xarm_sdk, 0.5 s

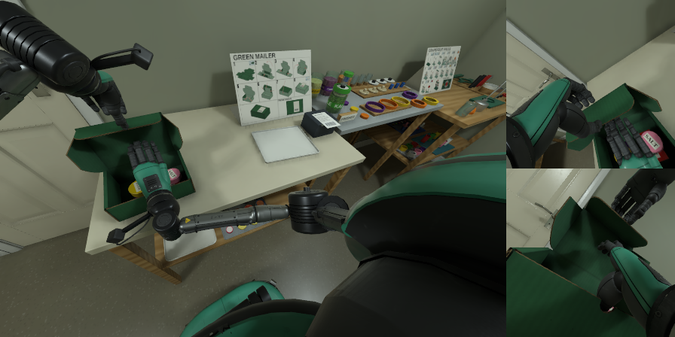R 563 50 70, 81 5 -58, 58 1 81, 96, tips 14 -37 105, 21 130 107, 4 130 108, -12 131 104, -30 124 84. L 593 40 241, 19 1 -98, -98 0 -19, 38, tips 15 -19 124, 21 -71 125, 4 -72 125, -12 -73 122, -28 -75 109. Base. Head -30 42. Camera 127 -41 484, 55 -37 -75, -50 -87 7
right.set_servo_cartesian([562.9, 50.5, 69.9, 125.5, -0.9, 92.6])
right.set_gripper_position(850)
right.move_thumb(14.3, -37.3, 104.5)
right.move_index(20.7, 130.0, 106.8)
right.move_middle(4.5, 130.2, 107.7)
right.move_ring(-12.2, 130.6, 104.4)
right.move_little(-30.4, 124.2, 84.4)
left.set_servo_cartesian([592.8, 40.2, 240.9, -169.2, 0.7, -89.7])
left.set_gripper_position(333)
left.move_thumb(15.4, -19.0, 124.4)
left.move_index(20.9, -71.5, 125.1)
left.move_middle(3.9, -71.8, 125.1)
left.move_ring(-12.1, -73.1, 121.5)
left.move_little(-27.6, -74.6, 109.3)
base.move(0.0, 0.0, 0.0)
head.move(-30.0, 42.1)

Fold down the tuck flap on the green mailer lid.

right.set_servo_cartesian([565.3, 47.3, 62.1, 124.2, -0.4, 92.7])
right.move_thumb(13.1, -46.5, 95.5)
right.move_index(20.7, 130.1, 106.7)
right.move_middle(4.5, 130.3, 107.7)
right.move_ring(-12.2, 130.7, 104.9)
right.move_little(-30.3, 124.9, 83.8)
left.set_servo_cartesian([609.0, 41.2, 257.1, -179.2, 0.6, -89.5])
left.set_gripper_position(304)
left.move_thumb(14.1, -23.0, 124.2)
left.move_index(20.7, -71.7, 125.0)
left.move_middle(3.2, -71.5, 125.1)
left.move_little(-27.6, -74.8, 109.3)
